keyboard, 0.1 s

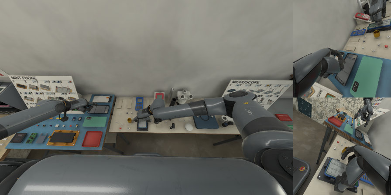R -29 704 265, 2 99 -12, -99 4 15, 36, tips 17 10 113, 27 82 114, 6 44 75, -13 40 67. L -409 617 310, 0 100 1, -58 1 -82, 0, tips 35 -77 95, 30 -110 121, 6 -40 65, -13 -37 59. Base. Camera 756, 0 83 56, 100 0 0

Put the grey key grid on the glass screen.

R> d4 r3 s1
